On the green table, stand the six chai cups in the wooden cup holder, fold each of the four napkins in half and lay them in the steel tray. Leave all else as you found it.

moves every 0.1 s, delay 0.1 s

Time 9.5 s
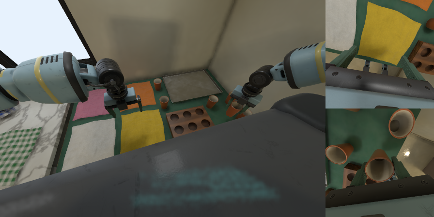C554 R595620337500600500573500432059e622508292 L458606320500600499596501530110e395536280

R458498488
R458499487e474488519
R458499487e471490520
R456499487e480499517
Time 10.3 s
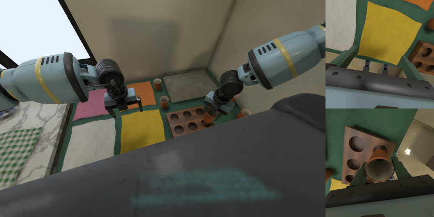C554 R561619326500600499573499432059e605504307 L458606320500600499596501530110e395536280

R461501488500500500500e488518517
R468503491e488516515
R478509493
R489512497
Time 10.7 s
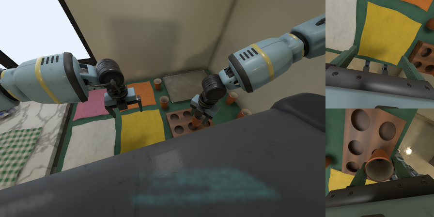C554 R543620321500600499573499432059e599512314 L458606320500600499596501530110e395537280

R497512499
R500508499
hold
hold
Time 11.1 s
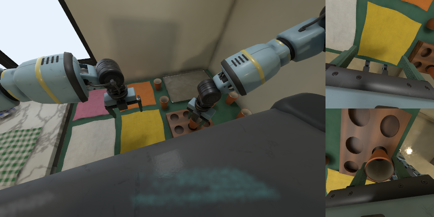C554 R541624321500600499573500432059e596515317 L458606320500600499596501530110e395537280

hold
R501505501
R501510501
R501512500
R500513500
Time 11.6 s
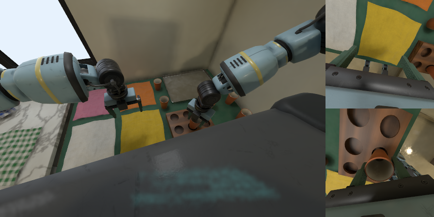C554 R541626321500600499573500432059e595516318 L458606321500600499596501530110e395537280

R500513500
R500513500
R500512500501499500500
R500510499
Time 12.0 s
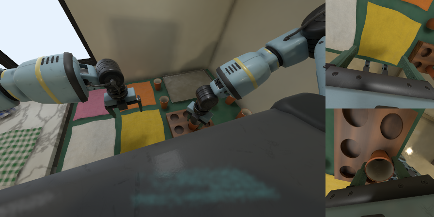C554 R541632321500600499573500432059e593520320 L458606320500600499596501530110e395537280

R500505500
hold
hold
R500501500500500500523
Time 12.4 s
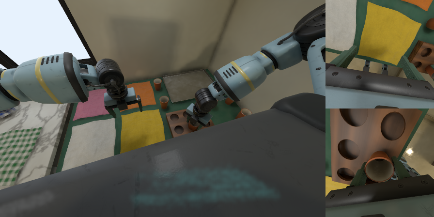C554 R541635321500600500574500432059e592522321 L458606321500600499596501530110e395537280

hold
hold
R500500500
hold
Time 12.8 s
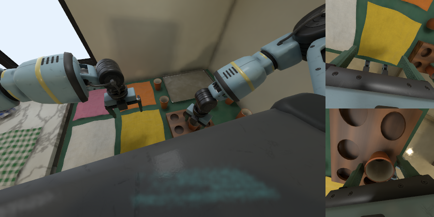C554 R541635321500600500573500432083e592522321 L458606320500600499596501530110e395537280

hold
R500493500
R500486500500501500500
R500477500
R501472500
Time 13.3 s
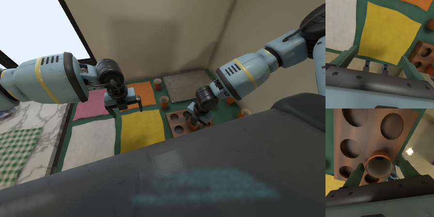C554 R541631321500600500573500432083e593520320 L458606320500600499596501530110e395537280

R504471500500501500500
R509475501500503499500
R521483505500505498500
R533492508501508497500
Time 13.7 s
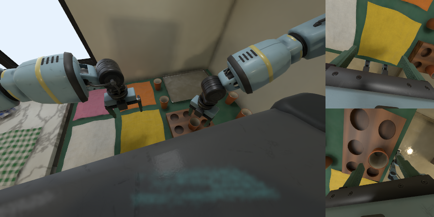C554 R544619321501600501571500430083e599512315 L458606320500600499596500530110e395537280

R540497509502509497500
R543498510502510496500
R543499510502510496500
R543500510502510496500
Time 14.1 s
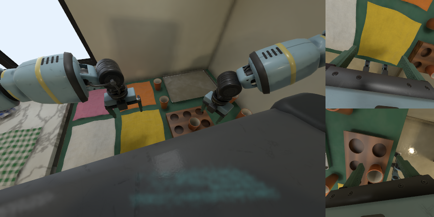C554 R562618325506600502560499420083e612512305 L458606320500600499596500530110e395537280

R543500509502510496500
R543499510502510496500
R543499510502510496500
R543499509502510496500
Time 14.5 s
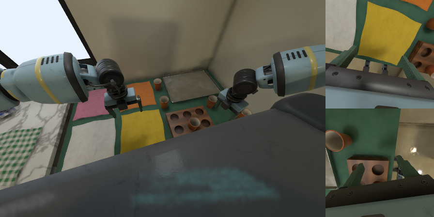C554 R580618330511599504548498412083e624516294 L458606320500600499596500530110e395537280

R543499509503510496500
R543499510503510496500
R542499510502510496500
R541500509501509496500
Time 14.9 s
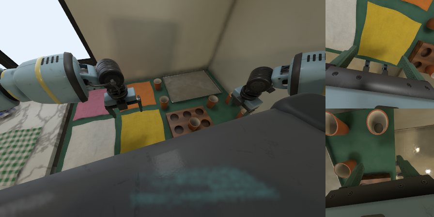C554 R599617334517598506534500406083e631518284 L458606320500600499596500530110e395537280

R535503507501507497500
R530506506501504498500
R526510506e501502499
R523511506
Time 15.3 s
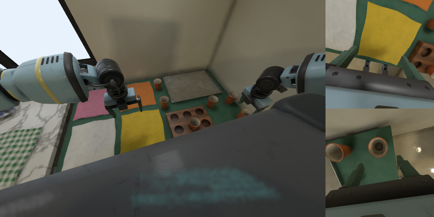C554 R614619337521598505525500403083e633518281 L458606320500600499596500530110e395537280

R518511504
R512507503
R506504501
hold
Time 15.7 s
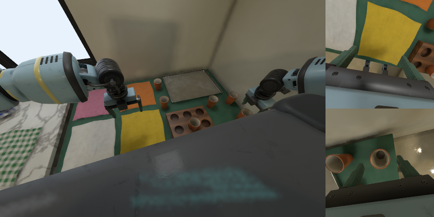C554 R621623338521598505525500403083e634520281 L458605320500600499596501530110e395537280

R500500500
R500500500500501500500
hold
R500501500
R501505500
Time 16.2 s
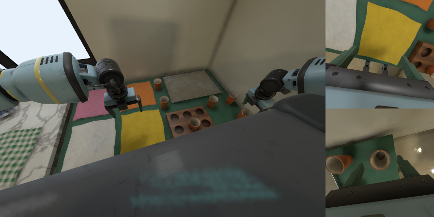C554 R621623338521598505525500403083e634520281 L458606320500600499596501530110e395537280

R502511501
R503517501
R504520501
R502521501
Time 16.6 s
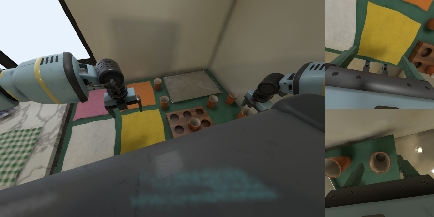C554 R622628338521598505524500403083e635525281 L458606320500600499596501530110e395537280

R500521501501499500500
R500518500
R500513500e505528490
R500507501e504521492
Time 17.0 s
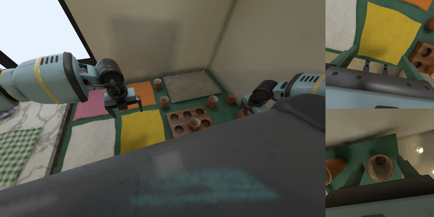C554 R622637338521598506525500403083e637536279 L458606320500600499596501530110e395537280

hold
R500500500
hold
hold
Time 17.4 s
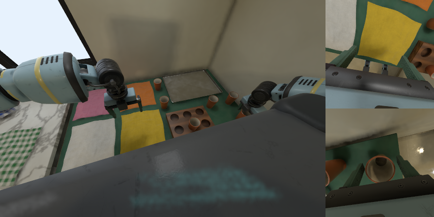C554 R623638339521598506525500403083e638541277 L458606320500600499596501530110e395537280

R500500500500501500497
hold
R500500500500500500497
hold
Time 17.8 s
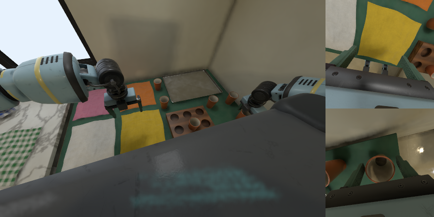C554 R623638339521598506524500403076e638541277 L458606320500600499596501530110e395537280

R500500500500500500497
hold
R500500500500500500497
hold
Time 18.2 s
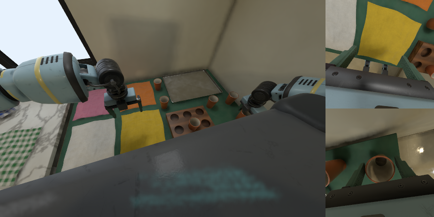C554 R623638339521598506525500403070e638541277 L458606320500600499596501530110e395537280

R500500500500500500497
hold
R500500500500500500497
hold
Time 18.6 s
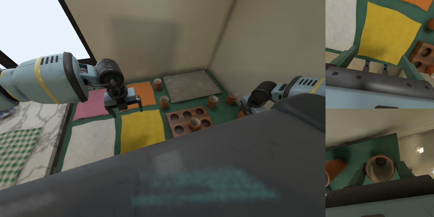C554 R623638339521598506525500403064e638541277 L458606320500600499596501530110e395537280

R500500500500500500497
hold
R500500500500500500497
hold
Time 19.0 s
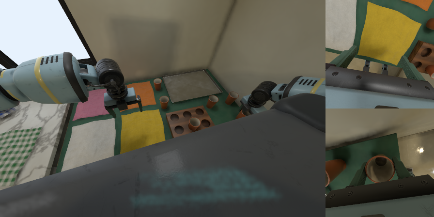C554 R623638339521598506525500403059e638541277 L458606320500600499596501530110e395537280

R500500500500500500497
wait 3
R500493500
R499485500
R499476500
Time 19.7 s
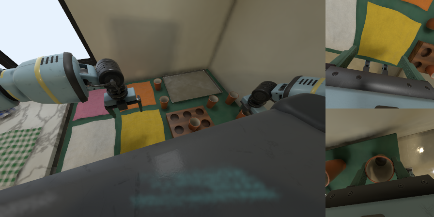C554 R622637338521598505525500403058e637539278 L458606320500600499596501530110e395537280

R499471499
R497469499499499500500
R492472498
R481480496500498499500
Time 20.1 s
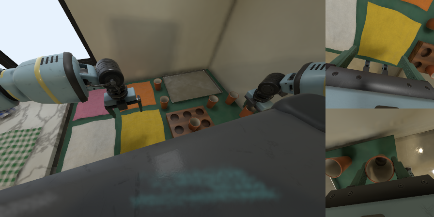C554 R622625338521598506525500403058e634523281 L458606320500600499596501530110e395537280

R470488494500498499500e495491505
R462495492500497500500e496500508
R458498491500497500500e497508510
R457500491500497500500e496511513
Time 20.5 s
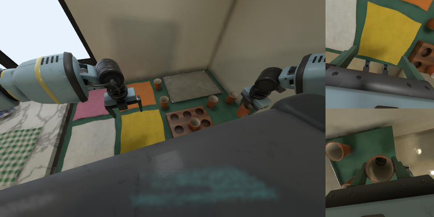C554 R610619336522597506529500404058e632518282 L458606320500600499596501530110e395537280

R457501491500496501500e491506518
R457499492500496501500e484495523
R457498492500497500500
R457500491499497500500
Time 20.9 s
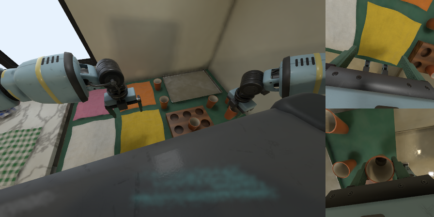C554 R591619332521597508534500406058e628520290 L458606321500600500596501530110e395537280

R457498492500496501500
R458500491500497501500
R460501492500497500500
R468504494500497500500
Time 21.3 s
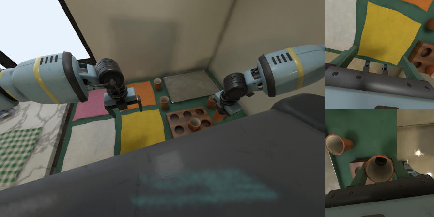C554 R573619328521597508538500407058e616515302 L458605320500600499596501530110e395536280

R478509496
R490512498
R498512499
R500507500
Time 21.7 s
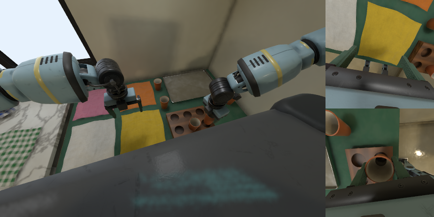C554 R563622326521597508540499408058e606515311 L458605320500600499596501530110e395536279

R500502500
hold
hold
R501504500
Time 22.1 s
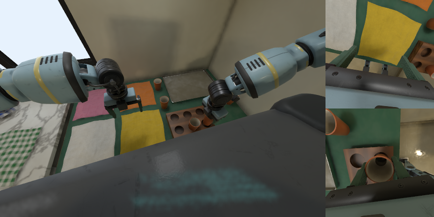C554 R563624326521597509540500408058e606516312 L458605320500600499596501530110e395536279

R501509500
R500512500
R499512500500499501500
R500512500
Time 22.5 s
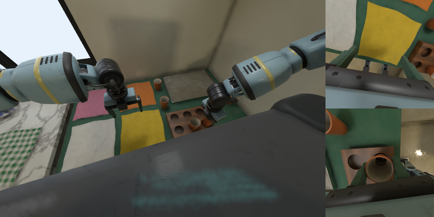C554 R563627326520598508540499408058e605518313 L458605320500600499596501530110e395537279

R501513500
R500512500
R500509500
R500505500
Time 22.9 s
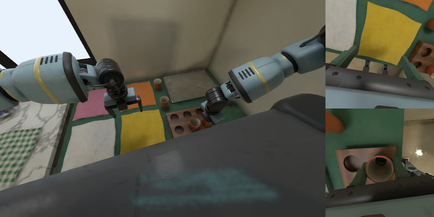C554 R563633326520598509541500409058e603522315 L458605320500600499596501530110e395537279

hold
hold
hold
R500501500500500500522
hold
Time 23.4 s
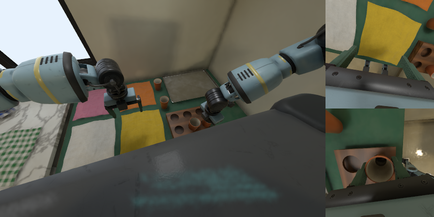C554 R563634326520598509541500409058e603523316 L458605320500600499596501530110e395537280

hold
hold
hold
hold
R500493500500500500504
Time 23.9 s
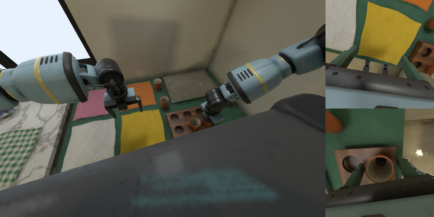C554 R563634326520598509541500409080e603523316 L458605320500600499596501530110e395537280

R500486500
R500477500
R500472501
R501471503
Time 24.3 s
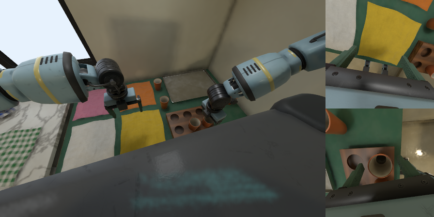C554 R563627326519598509541500409084e605519313 L458605320500600499596501530110e395537279

R503475507499497501500
R507484517498492502500
R512492526497488503500
R515497532496486503500
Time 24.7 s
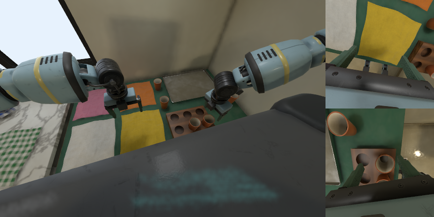C554 R565618331517598509548499412084e610514307 L458605320500600499596500530110e395537280

R515499534497485504500
R514500533497484504500
R515500533496484504500
R515499534496484504500
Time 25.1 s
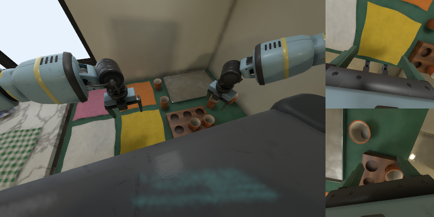C554 R572617346509599506567498425084e614515304 L458605320500600499596500530110e395537280

R515500533496484504500
R514501532497485504500
R513503529497486504500
R509508521498489503500
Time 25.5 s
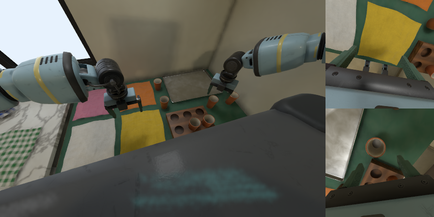C554 R578617360502600502581499442084e615519306 L458605320500600499596501530110e395536279

R505513513499493501500
R502514506
R501513501500499500500
R500508500
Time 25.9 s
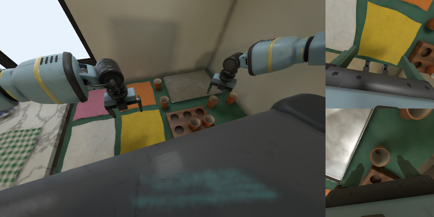C554 R580622364500600500586500449084e612524309 L458605320500600499596501530110e395536279

hold
hold
hold
R500505500
R500511500
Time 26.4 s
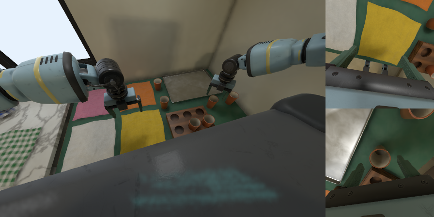C554 R580624364500600500586500449084e612525310 L458605320500600499596501530110e395536279

R500516499
R500518500
R501520500
R500519500
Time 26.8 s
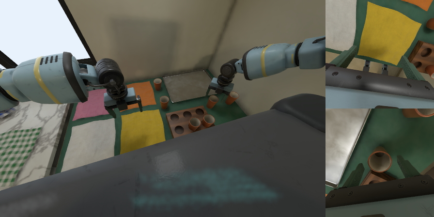C554 R580630364500600500586500449084e610527312 L458605320500600499596501530110e395537279

R500516500
R500512500
hold
R500501500
